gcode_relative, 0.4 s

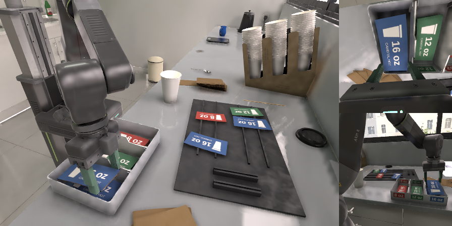R 414 -383 74, 14 -10 -99, 6 99 -9, 69. Base. Camera 630 -626 448, -22 80 -55, 96 29 4

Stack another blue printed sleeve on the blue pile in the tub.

G91 G1 X1.5 Y3.3 Z-6.3 A0.0 B0.0 C0.0 S66.2
